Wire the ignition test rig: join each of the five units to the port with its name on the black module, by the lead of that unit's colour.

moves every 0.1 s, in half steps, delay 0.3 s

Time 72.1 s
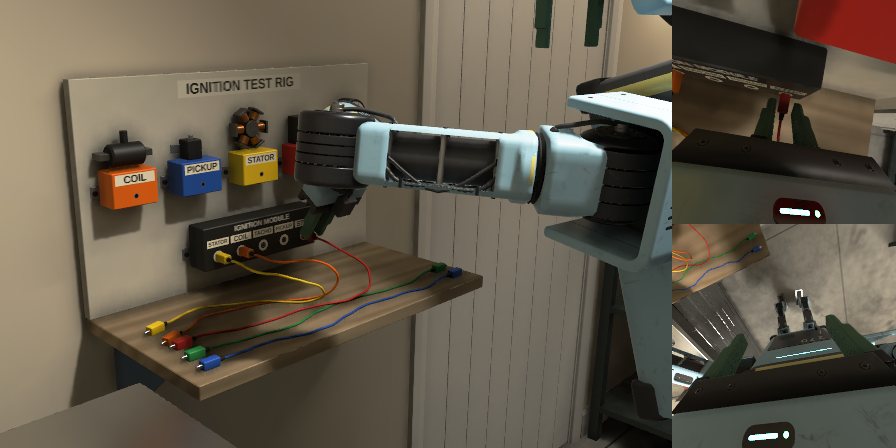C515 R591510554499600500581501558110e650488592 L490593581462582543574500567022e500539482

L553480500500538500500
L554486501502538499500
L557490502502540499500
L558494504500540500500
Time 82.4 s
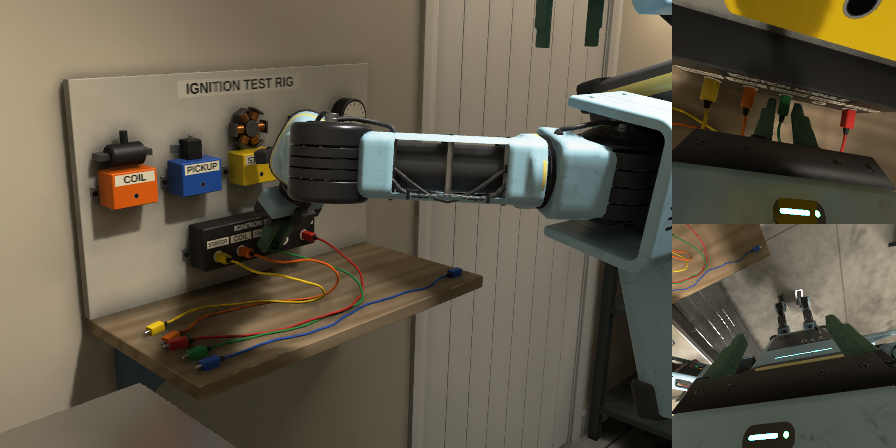C515 R591510554499600500581501558110e650488592 L472595565461582542573501568022e498540466

L570474503500538500500
L572482509499540498500
L576488511499540498500
L577490513500540500500
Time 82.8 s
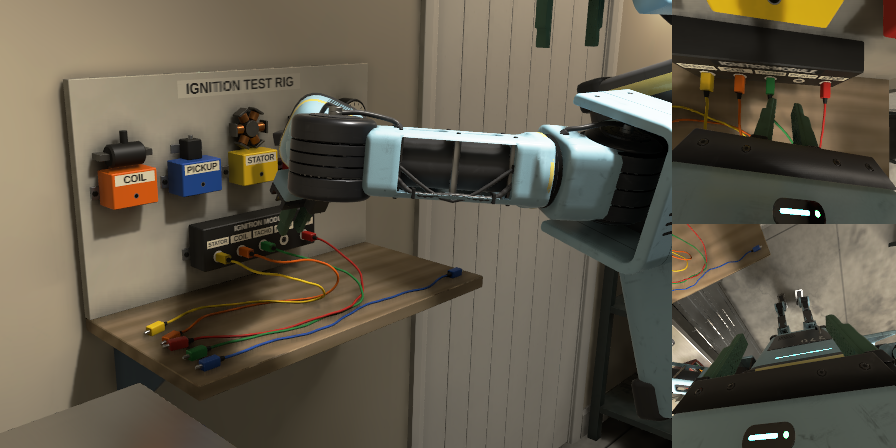C515 R591510554499600500581501558110e650488592 L483587562469582549584500554022e499538459

L578494514500540500500e499494503
L578498514502540499500e500490507
L578500514502538499500e499498513
L579502516500538500500e498500518
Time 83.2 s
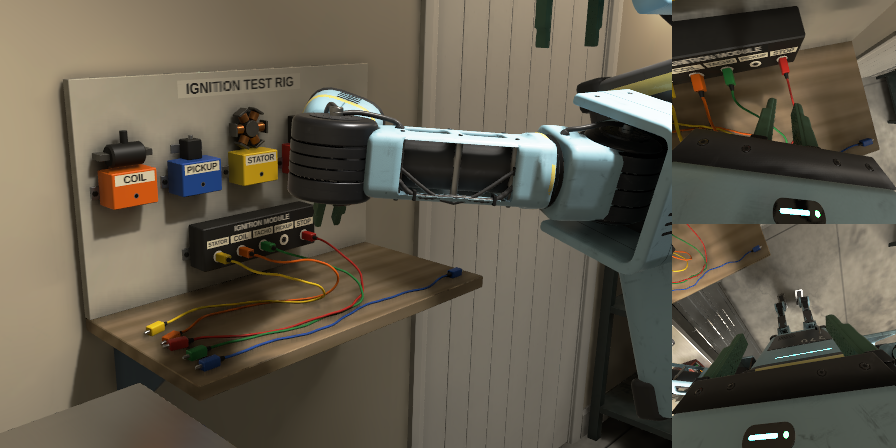C515 R591510554499600500581501558110e650488592 L499584565484582555596501527022e499537457

L578508514499540498500e498502526
L575506517502540499500e499498527
L576510515500540500500
L576512515500540500500
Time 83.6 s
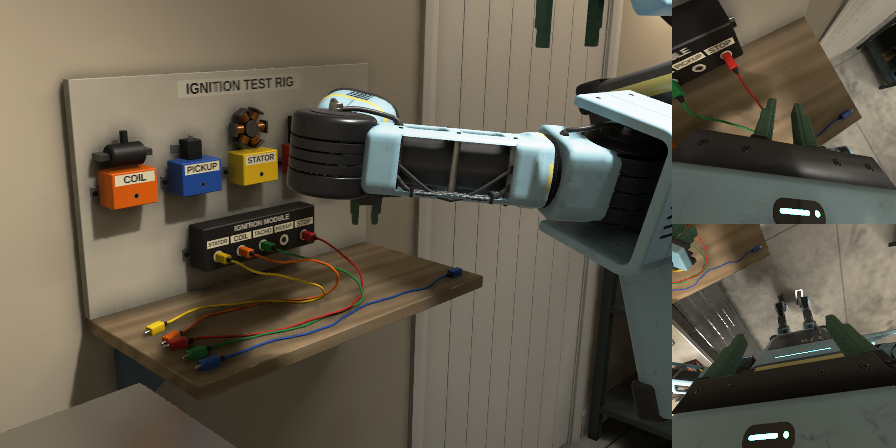C515 R591510554499600500581501558110e649488592 L516584567500582557600501498022e499537460

L575516517499538498500
L573518515502538499500
L572522513502538499500
L570526513500540500500
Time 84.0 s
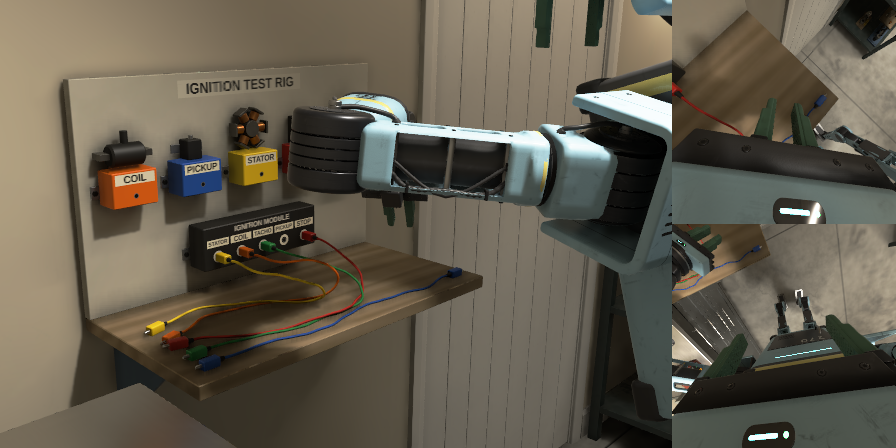C515 R591510554499600500581501558110e649488592 L532587570517582554595501469022e499537466

L565534513500540500500e504512548
L560540512500538500500e506516547
L542544508500530500500e505520535
L526542502499520498500
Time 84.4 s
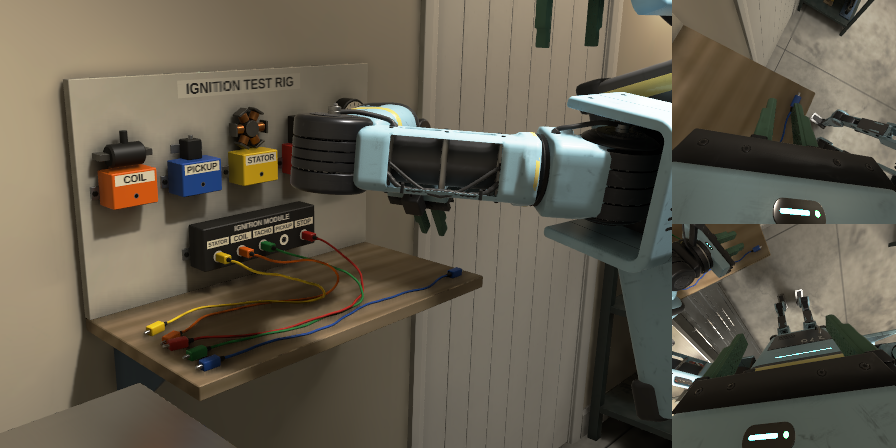C515 R591510554499600500581501558110e649488592 L547592573532582547582501443022e499539475

L510526500499510498500
hold
L500500500
hold
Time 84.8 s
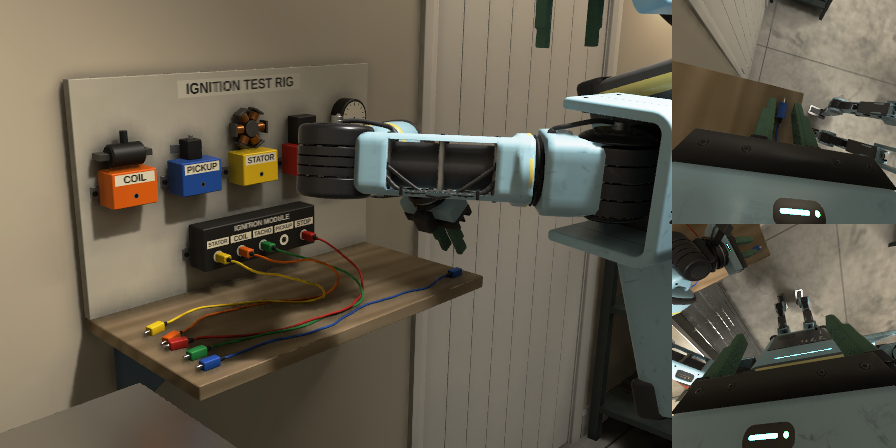C515 R591510554499600500581501558110e650488592 L555601575541582539569500428022e500543483

L500502500
L499516498
L501532497
L501538497
L501536497
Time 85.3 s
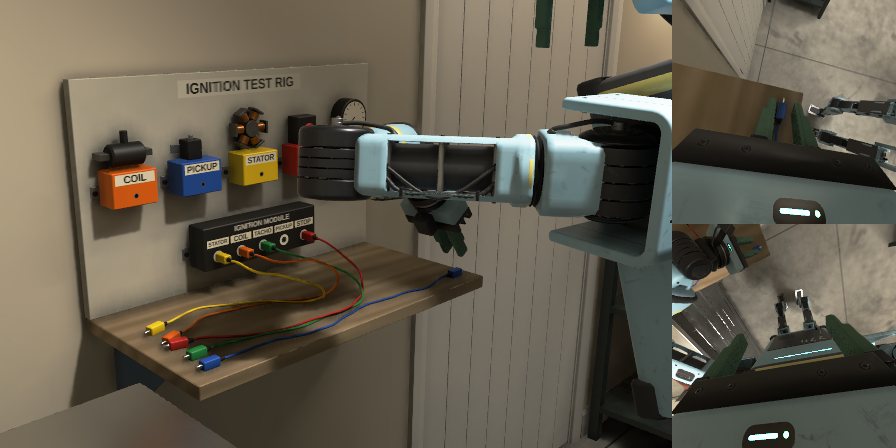C515 R591510554499600500581501558110e650488592 L555601575542582539569500428022e500544484

L500528500501502502500
L500520500
L500512500
hold
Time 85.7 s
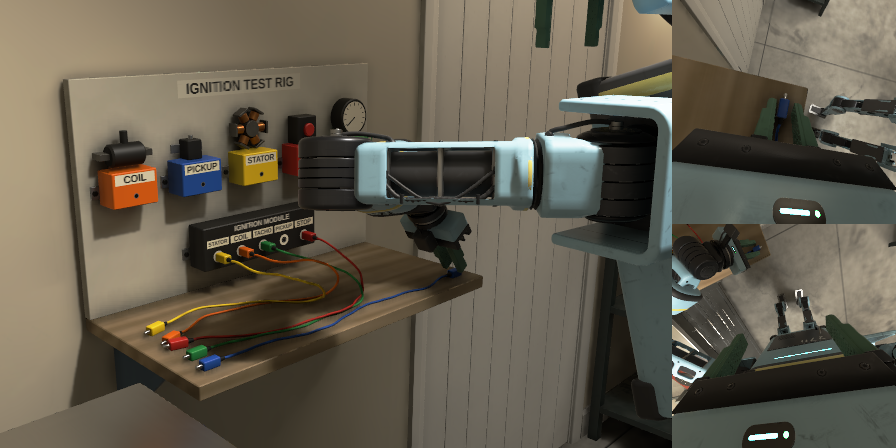C515 R591510554499600500581501558110e650488592 L556609574542582539569500427022e500548484

hold
L500500500500500500478
hold
hold
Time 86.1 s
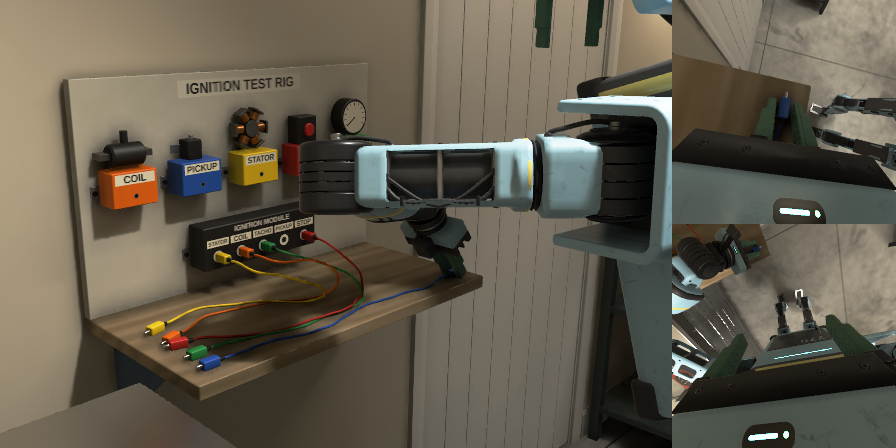C515 R591510554499600500581501558110e650488592 L555611574541582539568500427022e500549484

hold
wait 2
L496474505500494500500e498482497
L488444511500488500500e497468495
L480426514500478500500e496460488
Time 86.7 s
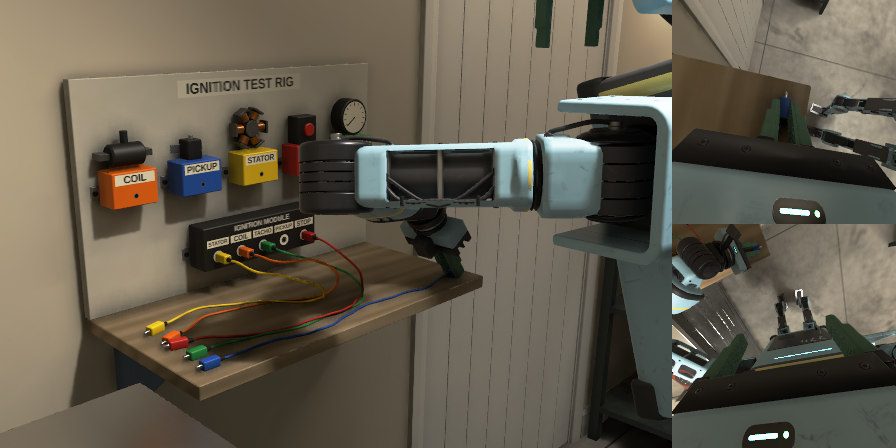C515 R591510554499600500581501558110e650488592 L555611574541582539568500427012e500549484

L475426513500468500500e497460485
L468422510500462500500e499456481
L463428506499462498500e500458478
L455426505500462500500e500462476
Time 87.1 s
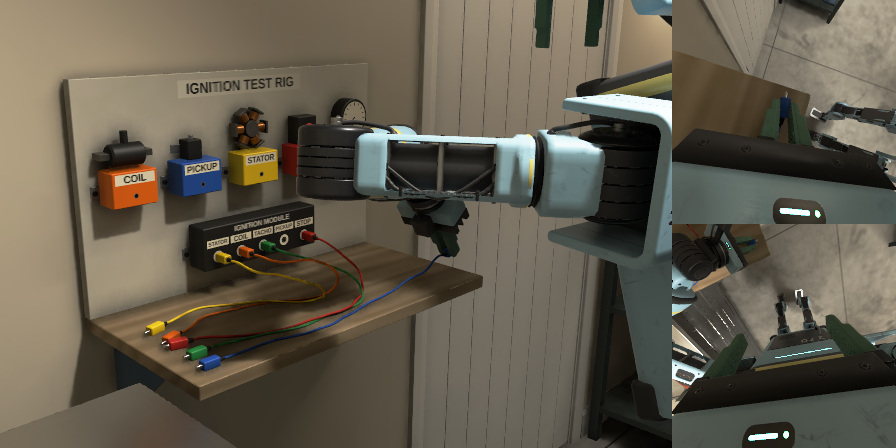C515 R591510554499600500581501558110e649488592 L552600576536582544577500436012e500544483

L450436501500460500500e500470476
L442438496500460500500e501472473
L434446492500460500500e501474470
L429454488500460500500
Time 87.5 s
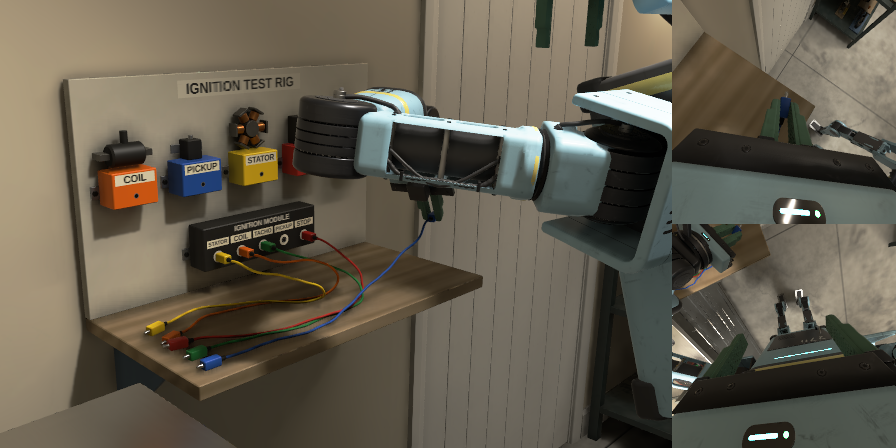C515 R591510554499600500581501558110e650488592 L544584578523582552592500460012e500535479

L424464485498460501500
L420476482498462501500
L419488481500462500500
L416500480500460500500
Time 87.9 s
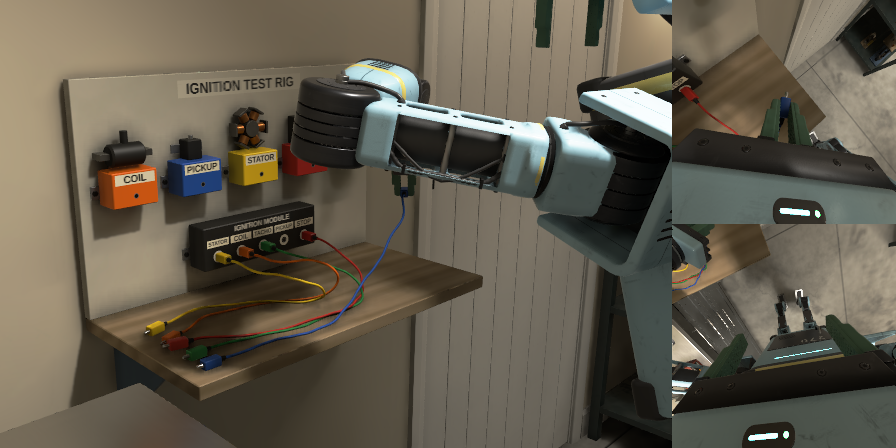C515 R591510554499600500581501558110e650488592 L530573576506582557599500489012e500530472

L415512479498460501500e500502478
L419526481498460501500e500504486
L424538482498460501500e499510491
L432550486500460500500e498512501
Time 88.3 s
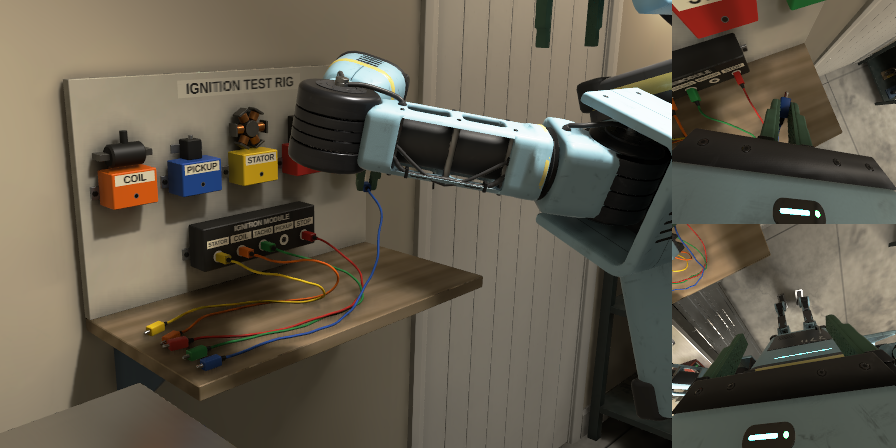C515 R591510554499600500581501558110e650488592 L512571572490582556598500518012e500530466

L440560490500460500500e497520509
L448566495498460501500e496520519
L458568500498462501500
L471562503499470503500
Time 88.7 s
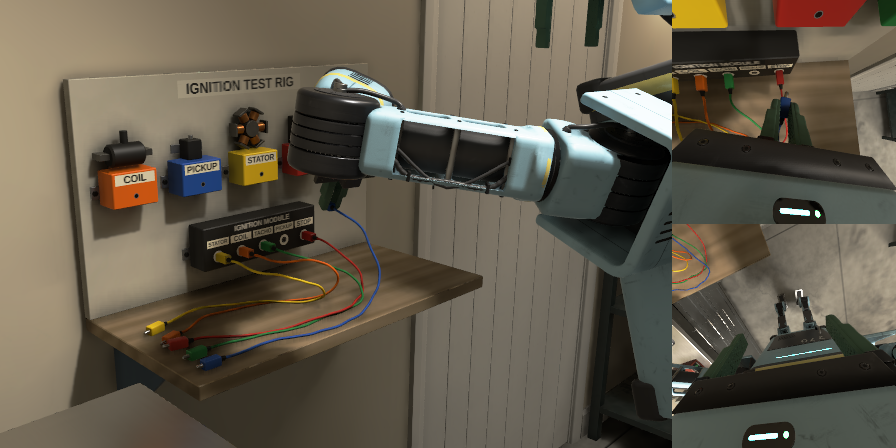C515 R591510554499600500581501558110e650488592 L496580569474582551589500546012e499532464

L482550505501480502500
L492528503500490500500
L498510501
hold
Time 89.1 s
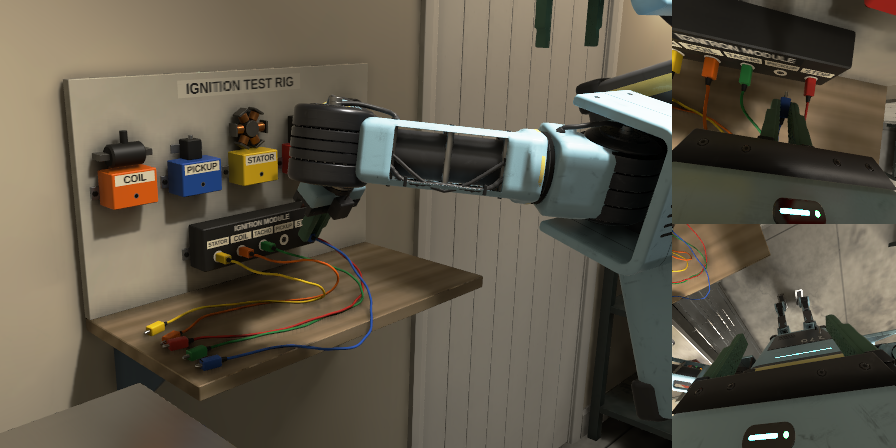C515 R591510554499600500581501558110e649488592 L488593569462582542575501567012e499536469

hold
L487500502
L473500504
L472500509
L477498513
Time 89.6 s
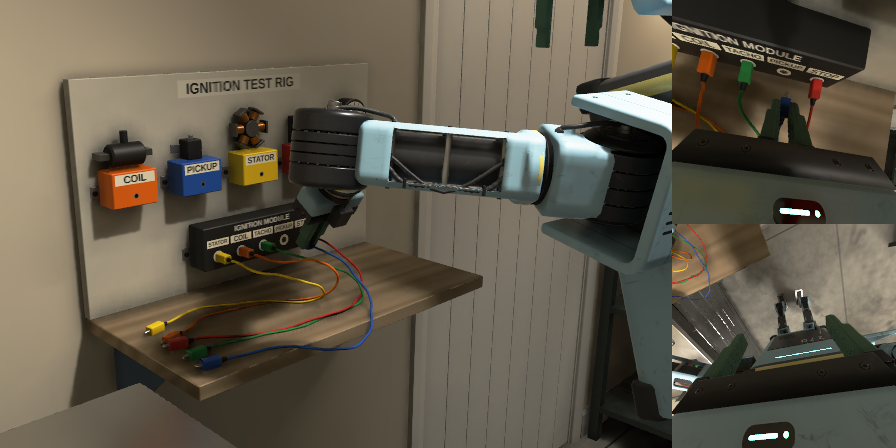C515 R591510554499600500581501558110e649488592 L487596569461582541573500569012e499538471

L485498513
L489498512
L487500514
L484500516
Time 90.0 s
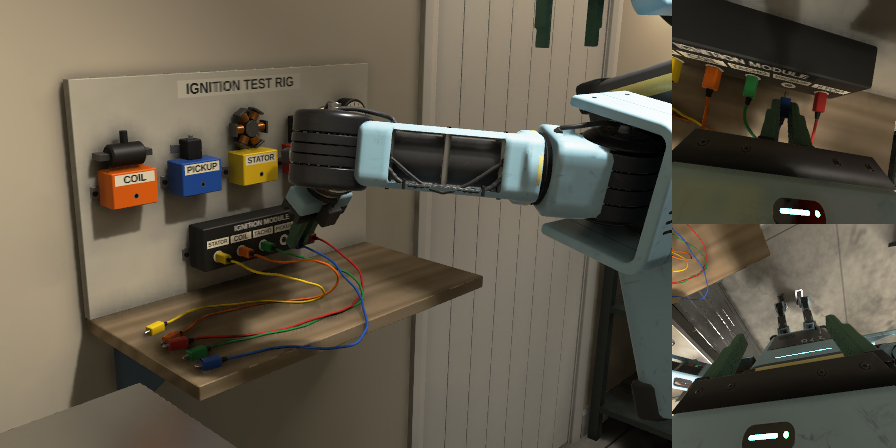C515 R591510554499600500581501558110e649488592 L482596571461582541573500569012e499538472

L480500521e502494518
L474502525
L470502530
L470502530
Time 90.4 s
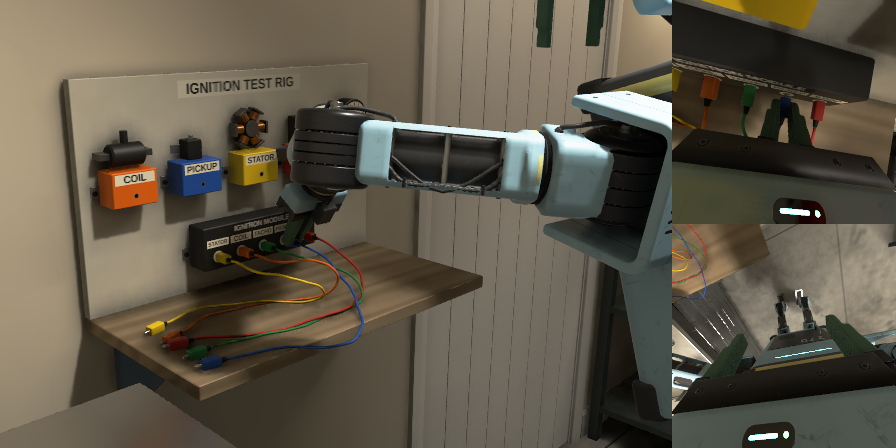C515 R591510553499600500581501558110e649488592 L481595573462583540573500569012e499538475

L468502532505500504500
L469502529
L483502514
L496502501
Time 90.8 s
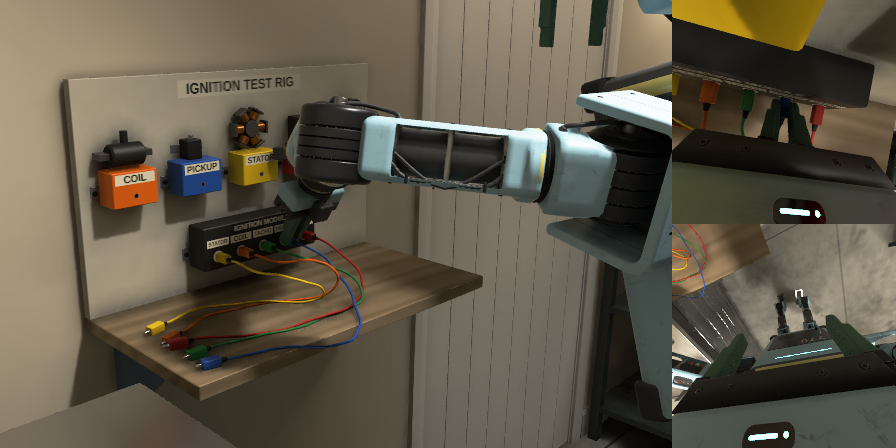C515 R592510552499600500581501558110e650488592 L480595574462584539573500569012e499537477

L502502499
L503500498
hold
hold
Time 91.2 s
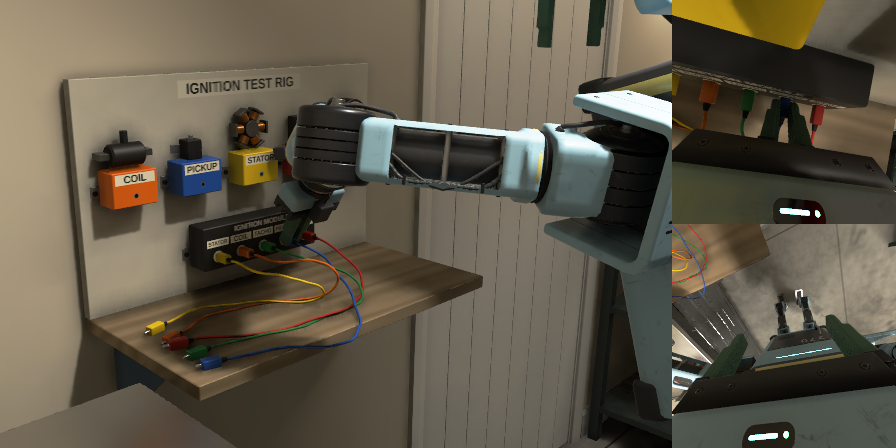C515 R591510554499600500581501558110e650488592 L480595574462583540573500569012e499538475

hold
L503500498500500500510
hold
hold
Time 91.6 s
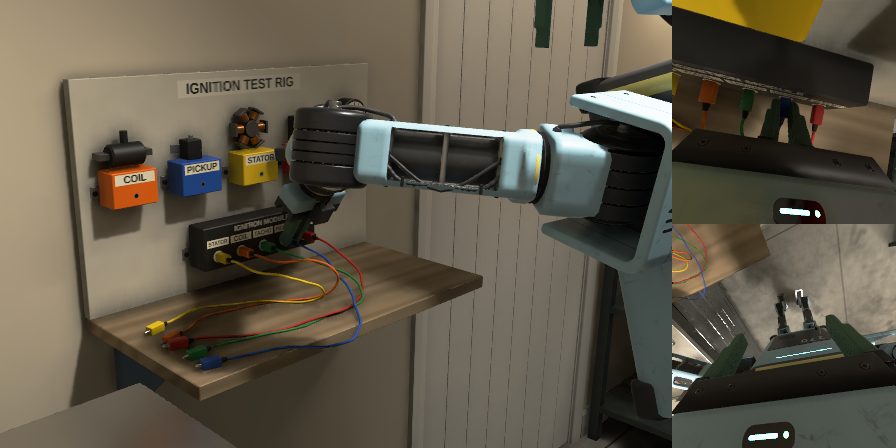C515 R591510554499600500581501558110e650488592 L480595574461582541573500569012e499538475

hold
hold
hold
hold
L506480488500496500500
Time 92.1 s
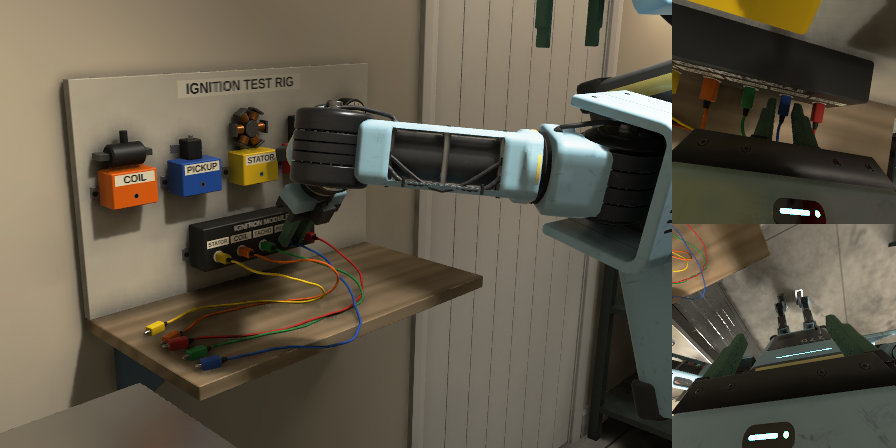C515 R591510554499600500581501558110e650488592 L480595573461582541573500569022e499538474

L513460474500490500500
L509456457500480500500e501478473
L499466442500470500500e501480470
L488474433500464500500
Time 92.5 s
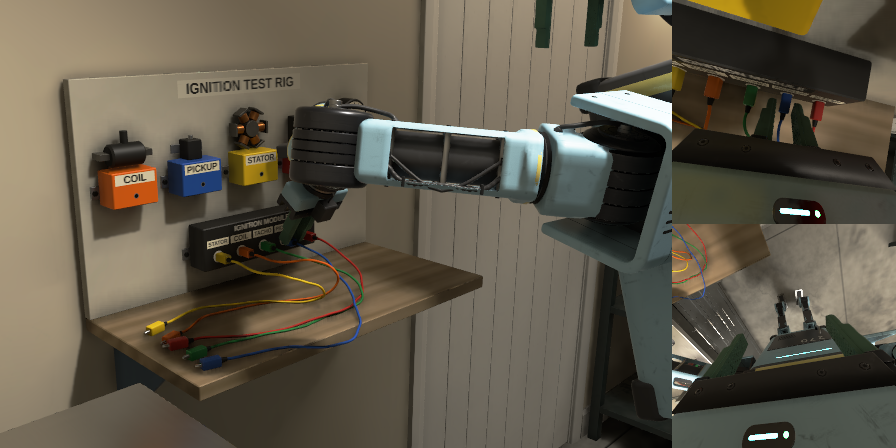C515 R590510554499600500581501558110e650488592 L481593572460582541571500570022e499537473

L481482430500462500500
L476488429497462499500
L474492428497462499500
L473494429500464500500
